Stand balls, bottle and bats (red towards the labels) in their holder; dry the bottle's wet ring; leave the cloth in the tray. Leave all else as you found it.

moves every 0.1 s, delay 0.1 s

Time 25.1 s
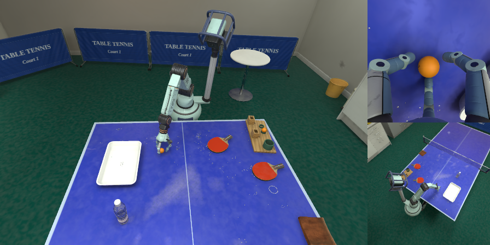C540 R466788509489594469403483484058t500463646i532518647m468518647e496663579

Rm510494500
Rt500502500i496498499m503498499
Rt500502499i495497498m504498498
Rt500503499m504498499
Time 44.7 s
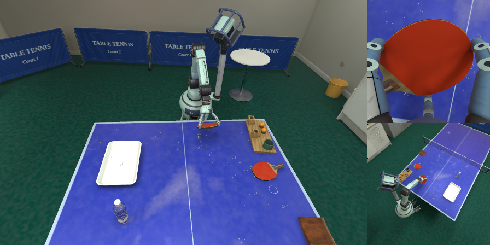C540 R548743533508585448404521518142t500413643i573541645m427541645e533646639

B472517470
Ri476483507m527477507 B468519466
B464522461
B461524457
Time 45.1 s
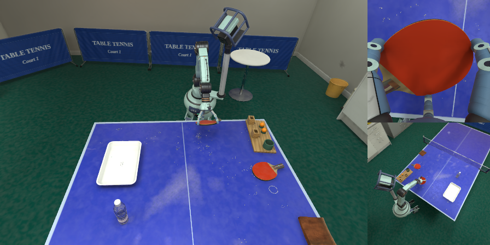C540 R547743541504585447406521527142t500413643i573541645m427541645e541646649

B458527453
B455529449
B452530446
Rt499528507i477483507 B449532443
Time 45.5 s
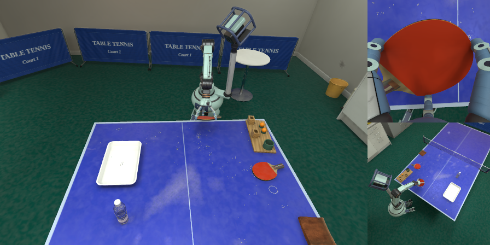C540 R546743555496585447411521540142t500413643i573541645m426541645e555646662

B446534441
R501500500500500501500 B444536438
B443538436
B442538434
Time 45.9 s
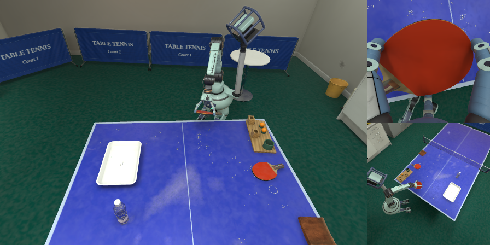C540 R547743572487585449419520555142t500413643i574541645m426541645e575646676

Rt499529507i478483506 B440539432
B438540431
B438541431
B439541431
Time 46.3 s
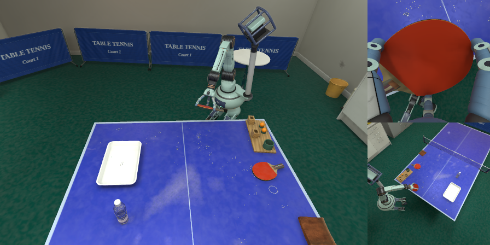C540 R552743591476585453432520570142t500414643i574541645m426541645e601646687

B439541430
B437541429
B437540430
Rt499529507i479484507 B439540432
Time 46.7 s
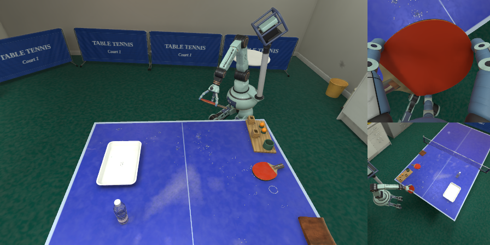C540 R562743609467585459448520583142t500414644i574541644m426541645e630646692

B440539433
B441538434
B443537436
B445536438
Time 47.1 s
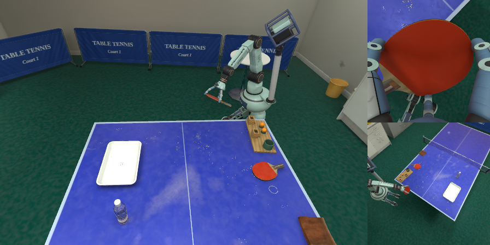C540 R573743622460585466464520591142t500414644i574541644m427541645e658646692

R499500499 B447535440
B450532444
B452530447
B455528450
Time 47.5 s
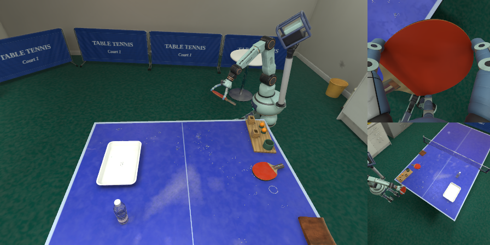C540 R588743635453585475484520597142t500414644i574541644m427541645e683646686

B457527452
Rt499530507i480484507m526477507 B461524457
B464522461
B468519465
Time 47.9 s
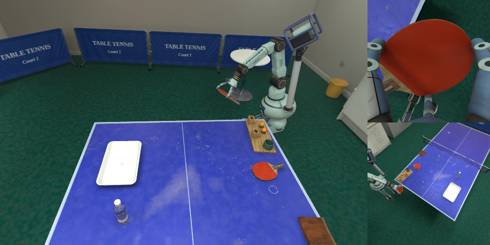C540 R600743642450585482498520598142t500414644i574541644m427541645e701646679

B472517469
B476515473
B481512478
B485509483
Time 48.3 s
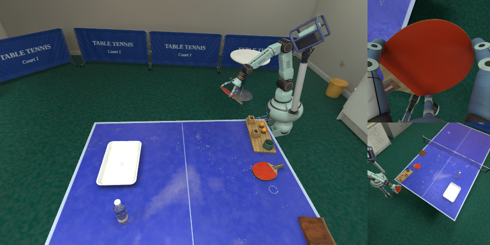C540 R609743645449585487507520598142t500414644i574542644m427541645e713646673

B489506488
B493504493
B497502497
B498503496
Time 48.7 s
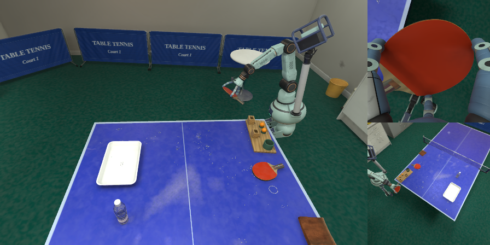C540 R612743647448585489511520597142t500414644i574542644m427541645e717646670

B496508492
Ri480485507m525476507 B493515486
B490520480
B487525475
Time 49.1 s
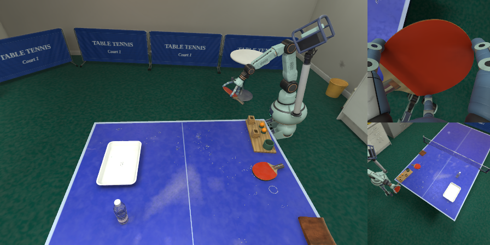C540 R612743647448585490514520597142t500414644i574542644m427541645e718646667

B486529471
B485533467
B484535465
B483535465
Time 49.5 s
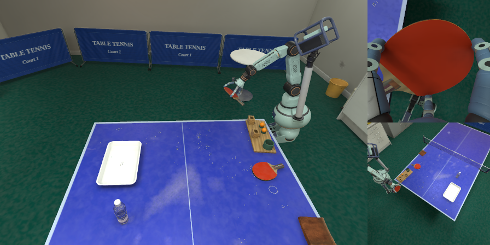C540 R614743644447585494522520595142t500414644i574542644m427541645e721646656

B482536464
B483536464
B484535465
B485532468
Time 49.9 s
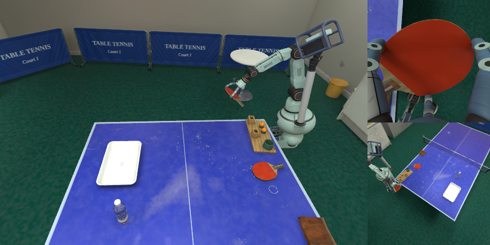C540 R616743641447585500532520592142t500414644i574542644m427541645e723646641

B486528471
Ri481485506m524476507 B488524476
B491519481
B494514486
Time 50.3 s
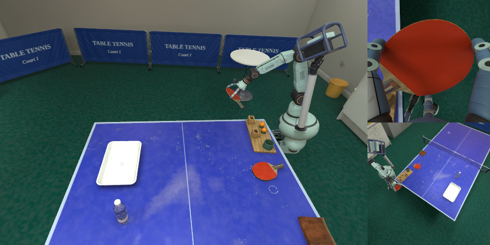C540 R617743639447585505540520590142t500414644i574542644m427541645e724646629

B496508491
B497503497
B494503501
B487508502
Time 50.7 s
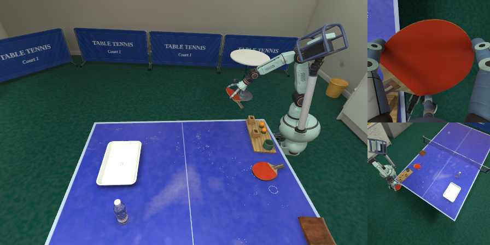C540 R617743638447585507543520588142t500414644i574542644m427541645e724646625

B478514502
B469519503
B462523503
B455527504
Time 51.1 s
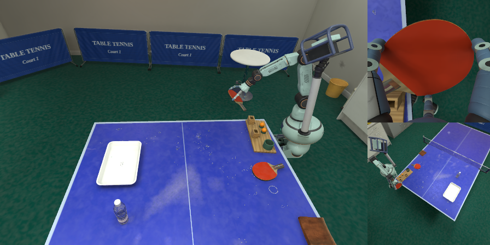C540 R622743628447585506542520588142t500414644i574542644m427541645e729646616

B450530505
B446533505
B444534505
Rt500529507i482486506m523475507 B442535505
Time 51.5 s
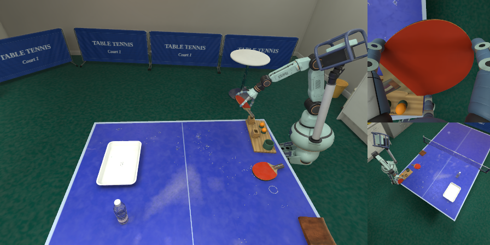C540 R634743605447585505541520589142t500414644i574542644m427541645e741646594

B442535506
B443535506
B445533505
B449531504
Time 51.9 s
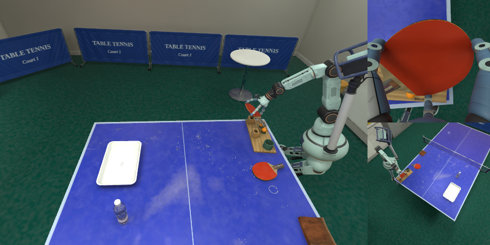C540 R646743580447585505540520590142t500414644i574542644m426541645e755646568

B454528504
B460524504
B467520503
B474515503
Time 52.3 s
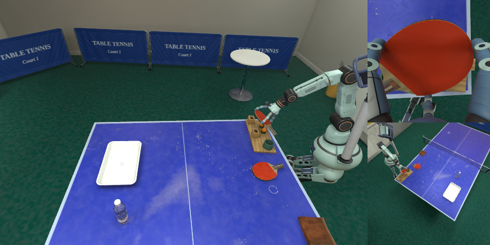C540 R660743554447585504539520590142t500414644i574542644m426541645e767646547

B483510502
B491505501
hold
hold
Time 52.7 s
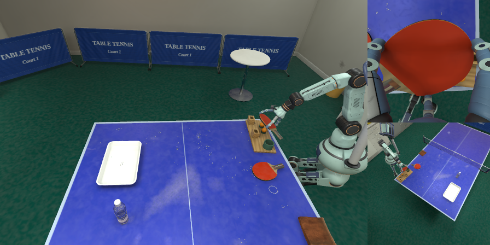C540 R665743545447585504538520590142t500414644i574542644m426541645e773646539

hold
hold
hold
R500498501501499502500
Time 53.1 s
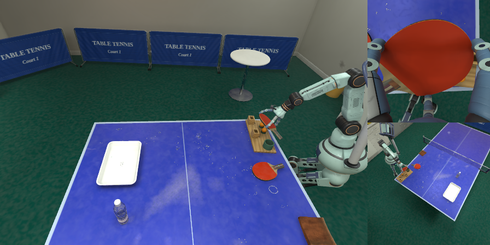C540 R665743546447585504538520590142t500414644i574542644m426541645e772646539

R500497503503497504500
R499496504505495507500
R499495505506494510500
R499493506507493512500
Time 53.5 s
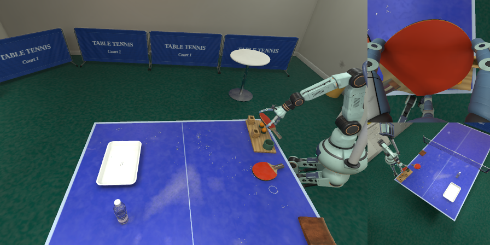C540 R665742547442581505533518593142t500414644i574542644m426541645e774645539

R499491507509492512500
R499491507510492513500
R499492507510492513500
R499491507510493512500
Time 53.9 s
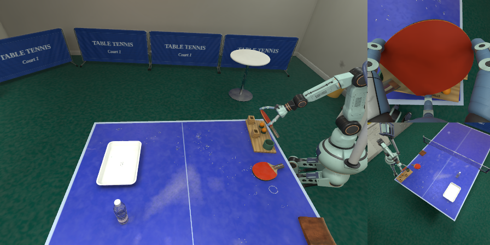C540 R664739549427568506519511598142t500414644i574542644m426541645e778644539

R498491507510493512500
R499491507511494512500
R499492506511494512500
R498491507511494513500
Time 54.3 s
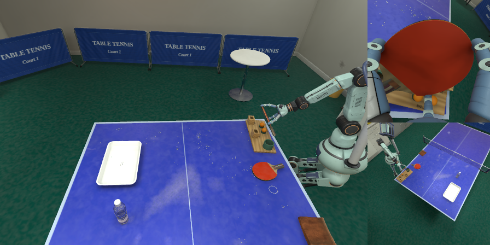C540 R662734552415553507507498600142t500414644i574542644m426541645e780644539

R498492507512495513500
R498492507512496512500
R498492508512496512500
R497493509512496512500m524477507
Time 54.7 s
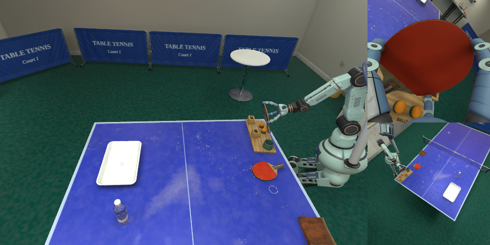C540 R661730555406534508502482598142t500414644i574542644m426541645e777645540

R497494510512497512500
R497496511512497513500
R496498511512498512500
R496502510511499511500
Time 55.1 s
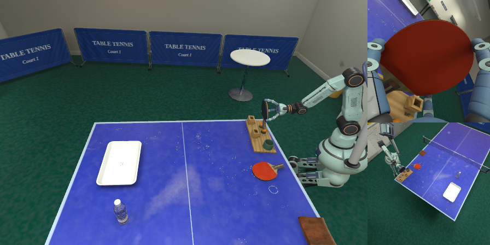C540 R660727559402517507501466594142t500414644i574542644m426541645e770647543

R497504509510499509500
R498505506507499507500
R499503503504500504500
R500502502502500502500
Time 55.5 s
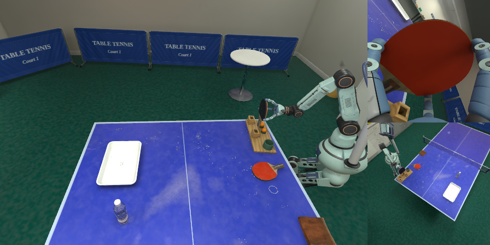C540 R658728563400501506505452588142t500414644i574542644m426541645e761652547

R500501501501500501500
hold
hold
hold
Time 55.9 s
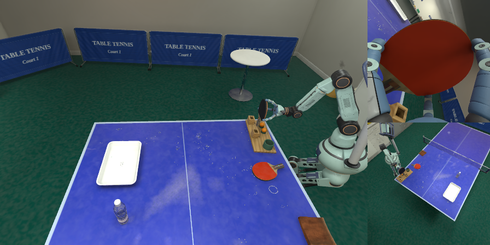C540 R658729564400498506506450586142t500414644i574542644m426541645e759653548

hold
hold
R499499500
hold
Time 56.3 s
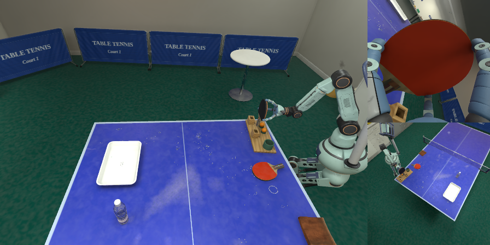C540 R658729564400498506506450586142t500414644i574542644m426541645e759653547

hold
hold
R500500509
R500500519
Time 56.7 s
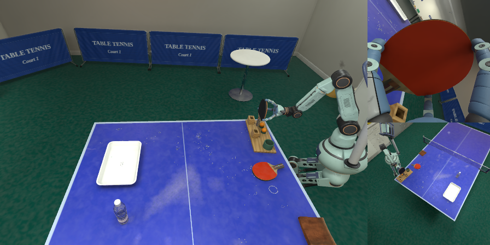C540 R658728564400498506506450586142t500414644i574542644m426541645e759653547

R500501529
R500501536
R500501542500500501500
R500501543
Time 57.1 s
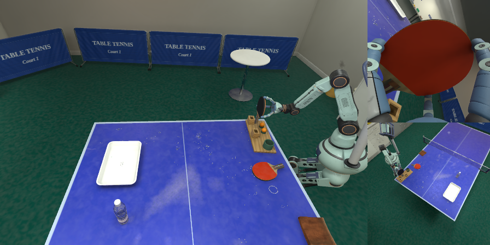C540 R658729575400498506506450586142t500414644i574542644m426541645e759655552

R500501542
R500501537500500500500
R501506526
R501511514
